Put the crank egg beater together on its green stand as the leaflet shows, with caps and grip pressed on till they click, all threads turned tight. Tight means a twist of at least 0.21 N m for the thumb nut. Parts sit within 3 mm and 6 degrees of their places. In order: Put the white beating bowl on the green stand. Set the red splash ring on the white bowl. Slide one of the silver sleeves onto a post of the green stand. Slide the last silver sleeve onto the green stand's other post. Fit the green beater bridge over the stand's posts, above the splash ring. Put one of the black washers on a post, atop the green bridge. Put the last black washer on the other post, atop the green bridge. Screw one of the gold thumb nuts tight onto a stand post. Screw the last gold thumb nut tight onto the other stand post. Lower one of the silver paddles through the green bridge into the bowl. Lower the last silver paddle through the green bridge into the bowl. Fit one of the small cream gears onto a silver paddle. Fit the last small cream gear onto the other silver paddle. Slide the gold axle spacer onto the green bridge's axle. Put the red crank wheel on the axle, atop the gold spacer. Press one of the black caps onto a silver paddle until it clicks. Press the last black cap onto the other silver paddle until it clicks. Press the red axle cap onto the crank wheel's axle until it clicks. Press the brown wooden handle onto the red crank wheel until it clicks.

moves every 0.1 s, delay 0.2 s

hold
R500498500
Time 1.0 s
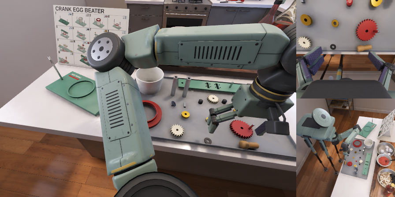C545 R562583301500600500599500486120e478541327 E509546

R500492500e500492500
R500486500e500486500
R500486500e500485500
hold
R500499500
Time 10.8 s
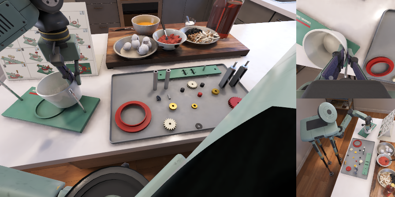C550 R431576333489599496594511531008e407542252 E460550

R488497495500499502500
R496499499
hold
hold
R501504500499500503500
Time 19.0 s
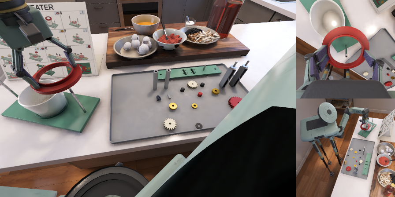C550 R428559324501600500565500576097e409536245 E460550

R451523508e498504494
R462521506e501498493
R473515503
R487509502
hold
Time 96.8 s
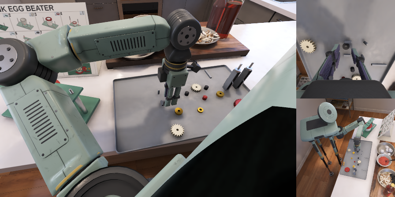C550 R519595331500600500479500598034e432545308 E460550

R500512500
R500506500
hold
R500502500500500500490
R500502500500500500490
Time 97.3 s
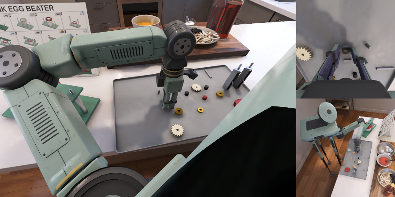C550 R519599331500600500483500599034e432547308 E460550

R500502500500500500490
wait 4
R500502500500500500490
R500502500500500500493
hold
hold
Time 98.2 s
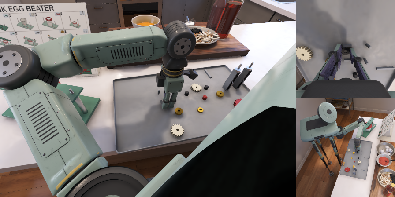C550 R519600331500600500483500599022e432547308 E460550

R500502500500500500495
R500500500
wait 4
R499490500
R496479499
R482471497
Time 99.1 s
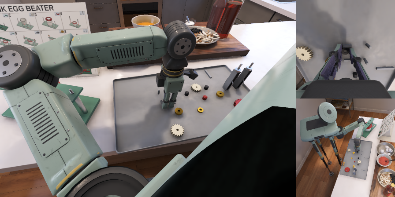C550 R519598331500600500483500599021e432547308 E460550

R466469495
R454472493
R449476492
R447478491e470500456
R447479491e474494452
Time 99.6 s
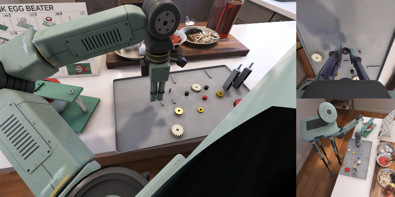C550 R501583328501600501483500599021e420546294 E460550

R446479491e478489447
R446478491e482490447
R447479492e487490449
R447479492e491491452
R448479492e495490454
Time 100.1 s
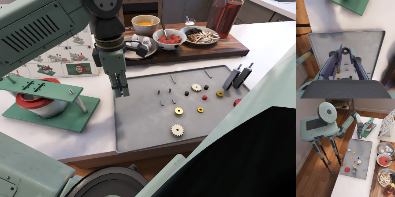C550 R473572323501600500483500599021e409542267 E460550

R447479491e498491457
R448481491e501490460
R449485492e502492464
R458490494e501497476
R472496496
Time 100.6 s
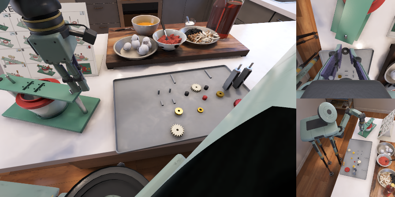C550 R446562318501600500483500599021e408538245 E460550

R486499498
hold
hold
hold
hold
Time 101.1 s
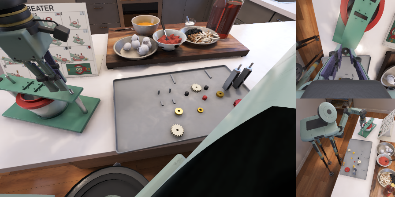C550 R438561316500600500483500599021e407539241 E460550

hold
R505502502
R510505503
R510508503
R507509502
R503508500
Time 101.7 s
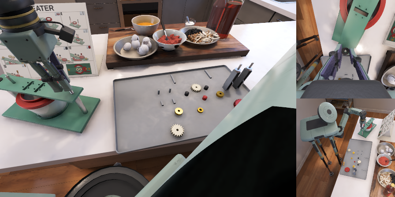C550 R441563317500600500483500599021e407539242 E460550

R501507500
R500507500
R500508500
R500509500
R500508500
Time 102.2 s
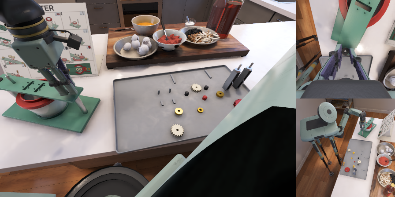C550 R442567317500600500483500599021e407541242 E460550

R500505500
hold
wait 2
R500500500500500500512
hold
hold
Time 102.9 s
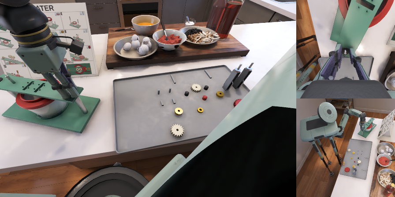C550 R442569317500600500483500599021e406542242 E460550

hold
hold
hold
R500495500
R501487500
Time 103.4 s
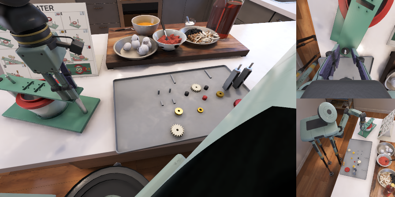C550 R442569317500600500483500599034e406542242 E460550

R511485500500493500508
R527490501500483500500
R541499501500475501500
R548508501500471500500e514475509
R551514501500469500500e507489521
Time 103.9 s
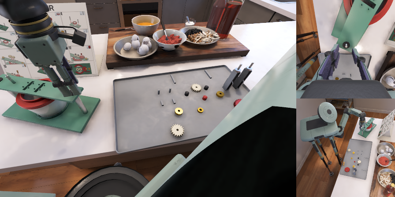C550 R449564318500600500468500595042e411533244 E460550

R551517501500469499500e502501532
R551517501500469499500e501504538
R552517501500469499500e504504542
R552517500501468499500e509503546
R552517501501468499500e513503548
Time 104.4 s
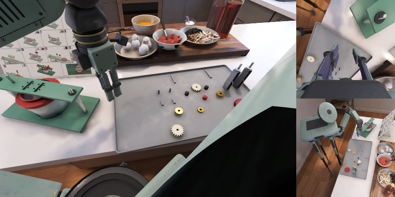C550 R476572319499600499422500563042e414530260 E460550

R552517501500468499500e516503551
R553517501500468499500e521504553
R551516501501469499500e525505551
R552517500501469499500e529507551
R550517501500470499500e532511551
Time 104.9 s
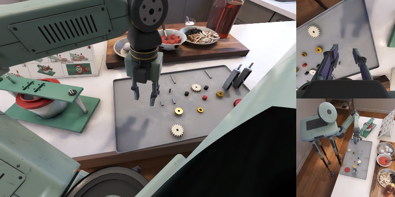C550 R503580319499600500401499510042e423531286 E460550

R548516501500471499500e535515550
R540513501500476499500e531517542
R529509501501482499500e523517531
R516505501501490499500e513512518
R506502500500496499500e505506507
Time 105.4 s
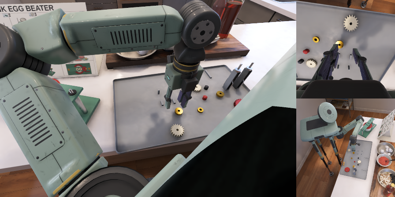C550 R527588320499600500407499462042e439537309 E460550

Re501502502
R500500500500500500500
hold
R500505500500499500500
R499514500500498500500
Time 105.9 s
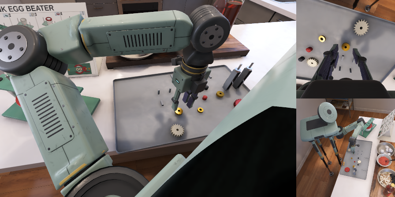C550 R529589320500600500410500457042e440539311 E460550

R499521500500498500500
R500523500
R500518500
R500509500
R500503500
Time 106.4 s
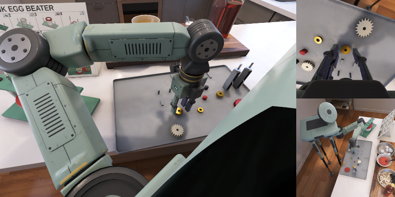C550 R529597320500600500411500455042e440541312 E460550

hold
hold
R500500500500500500460
R500500500500500500460
R500500500500500500460
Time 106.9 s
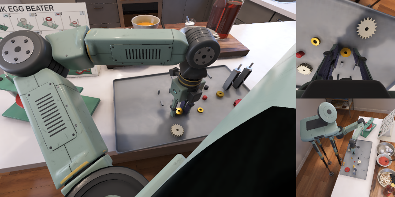C550 R529599320500600500411500455042e440542312 E460550

hold
hold
hold
hold
hold
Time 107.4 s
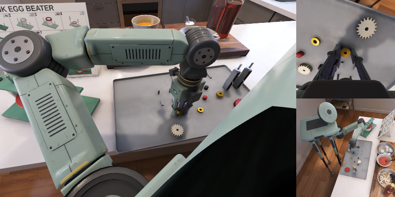C550 R529599320500600500411500455027e440542312 E460550

hold
hold
R499490500500499500500
R494480501500497500500e495496494
R478475503500489500500
R460476504500480500500
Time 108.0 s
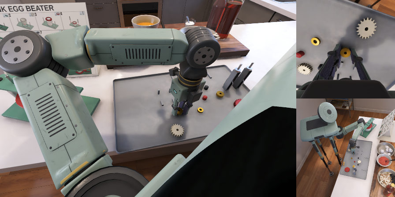C550 R529596320500600500411500454027e439540311 E460550

R447476505500474500500
R443478506500472500500
R442479507499471501500e465499453
R442479507499471501500e471500454
R441479506499471501500e476499453
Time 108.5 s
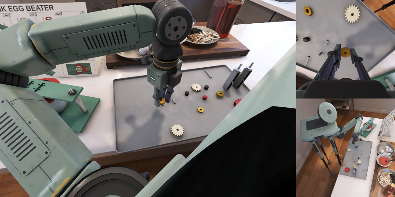C550 R505584323501600501437501422027e420538289 E460550

R440479506500471501500e481497453
R442479507500471501500e486496457
R442479507500471501500e490495460
R441479507500471501500e494494464
R440479507500470501500e497493467
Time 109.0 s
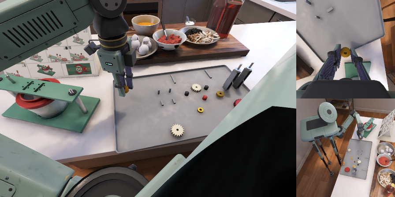C550 R475573326501600500485500401027e410538265 E460550

R441483507500470501500
R439486507500470501500
R437489507500469501500
R438491507500470501500
R439492508500470501500e502495492
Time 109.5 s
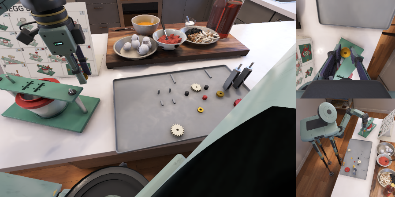C550 R443563328501600500538500408027e410534250 E460550

R437492508500468501500e502495497
R437493508500469501500
R436493508500469501500
R437494508500469502500
R437496508500469502500
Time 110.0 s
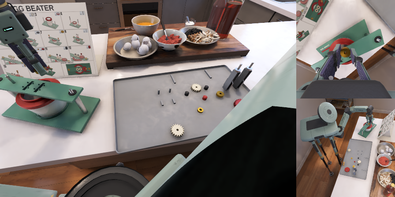C550 R410559332501600500581499442027e411532249 E460550

R441501507500470502500
R445506507500473501500
R458508506500480502500
R472507505500486502500
R487504503500493502500
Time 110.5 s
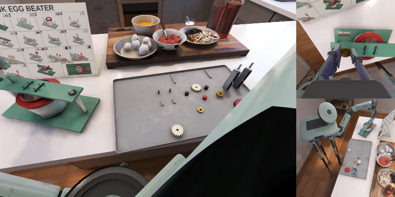C550 R380559334502600500600498490027e412532258 E460550

R496501502
hold
hold
R500503494
R499506489
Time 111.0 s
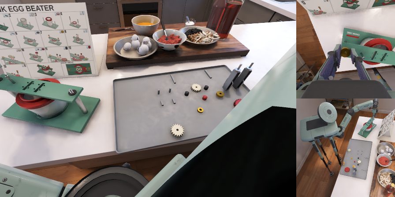C550 R375560335500600500600500499027e412532260 E460550

R499508489
R500508493
R500509497
R500508499
R500507500
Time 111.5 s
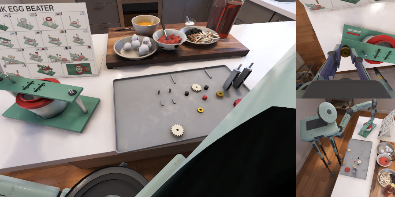C550 R375564331500600500600500499027e411534254 E460550

R500507500500503499500
R500505500500522499500
R500502500500544500500
R500501500500555500500e495511502
R500501500500558500500
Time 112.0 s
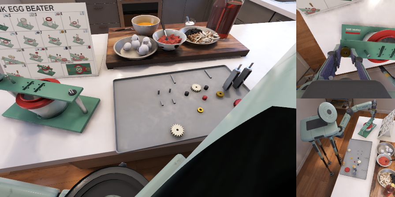C550 R374567331500600500595500469027e409536254 E460550

R500501501500558499500
R500501501500558499500
R500501501500557500500
R500501501500556500500
R500501501500557500500
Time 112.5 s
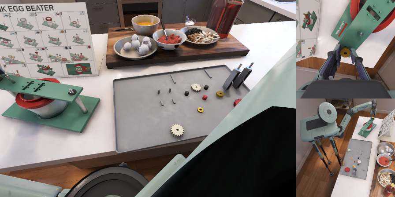C550 R375567331500600500522500402027e407540255 E460550

R500501501500557499500
R500501502500558499500e500500502
R500501502500558499500
R500501502500558500500
R501501502500557500500
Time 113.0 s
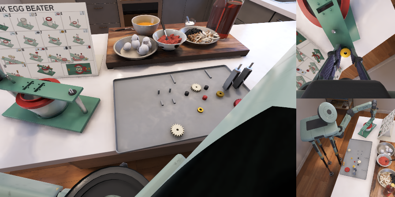C550 R374567331500600499427500431027e407542255 E460550

R501500502500557499500e500501501
R501500502500558499500e502495499
R501500502500558499500
R501500502500557499500
R502500502500558499500
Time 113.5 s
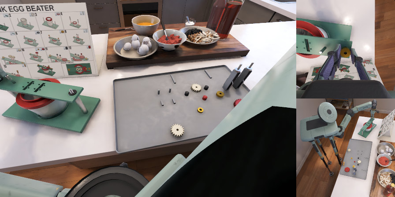C550 R374567331500600499404500527027e407542255 E460550

R502500501500557499500e502496498
R502500501500558499500
R502500501500558499500
R502500501500557499500
R502500501500558499500e500501501
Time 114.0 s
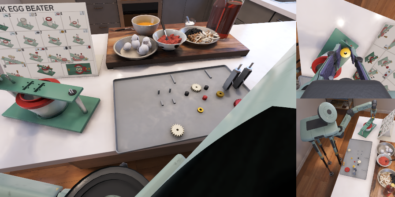C550 R374567331499600499474500597027e407542255 E460550

R502500501500557499500e502494499
R501500500499556499500
R501500500499557499500
R501500500500553499500
R501500500500535500500
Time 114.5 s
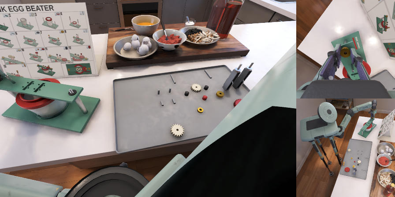C550 R374567331500600499570500572027e407542255 E460550

hold
R501500500500502500500
hold
R501500500500500500511
R500500499
R500500499500496500500
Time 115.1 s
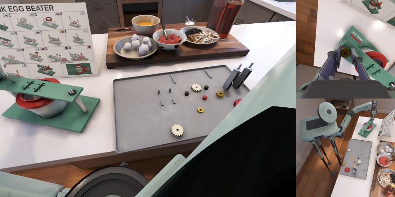C550 R374567331500600500588500547027e406543255 E460550

R499500499501477500500
R500500500501456500500
R500500500500446500500
R500500500500444500500
R500500500500444500500
